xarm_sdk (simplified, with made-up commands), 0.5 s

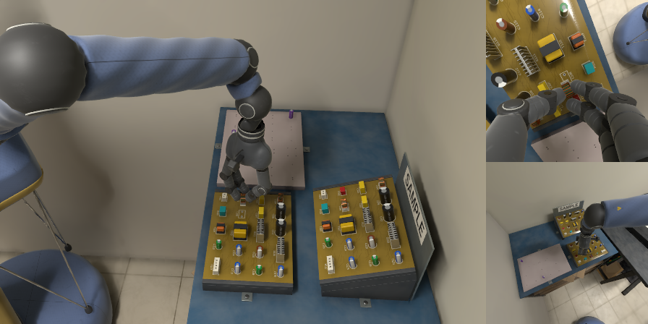R 418 -714 81, -5 3 -100, -17 98 4, 3, tips 0 -13 177, 15 14 179, -15 10 177. Base. Camera -196 -1270 928, 55 50 -67, 68 -73 0
arm.set_servo_cartesian([417.9, -713.8, 80.7, 177.8, -2.7, -170.1])
arm.set_gripper_position(14)
arm.move_thumb(0.0, -13.2, 176.9)
arm.move_index(15.2, 14.0, 178.9)
arm.move_middle(-15.2, 9.7, 177.3)
base.move(0.0, 0.0, 0.0)

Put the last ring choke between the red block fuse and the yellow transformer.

arm.set_servo_cartesian([410.8, -716.3, 54.6, 177.9, -3.2, -170.1])
arm.set_gripper_position(3)
arm.move_thumb(0.0, -11.5, 176.0)
arm.move_index(15.2, 10.0, 177.7)
arm.move_middle(-15.2, 10.1, 177.2)
base.move(0.0, 0.1, 0.0)
